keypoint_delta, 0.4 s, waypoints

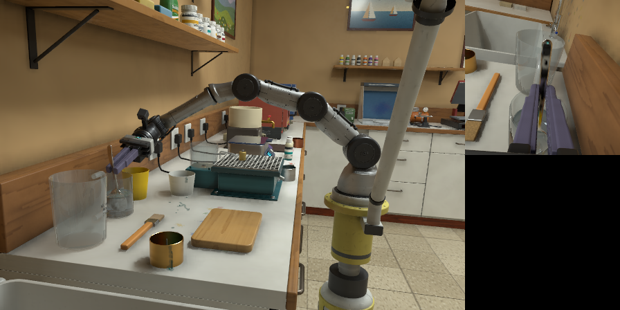R -280 222 885, -25 31 -92, -97 -10 23, 8. Camera 343, 1 20 98, 100 -3 0

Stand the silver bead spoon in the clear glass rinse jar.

R500501500517501496483498505
